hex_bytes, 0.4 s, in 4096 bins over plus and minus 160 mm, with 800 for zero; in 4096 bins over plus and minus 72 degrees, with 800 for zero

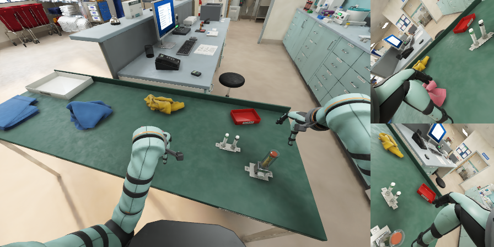R 361 388 323, 0 100 -1, 7 1 100, 81, tips 13 -10 103, 18 89 104, 3 90 105. L -72 462 294, 0 100 -1, -7 -1 -100, 81, tips 13 10 103, 18 -89 104, 3 -89 105. Base. Camera 640, 0 73 69, 100 0 0

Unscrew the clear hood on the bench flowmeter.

7DF7D87FA7F780480000080080080080080080080080080081F8257EF8097FC8000008008008008008008008008008007FA800801
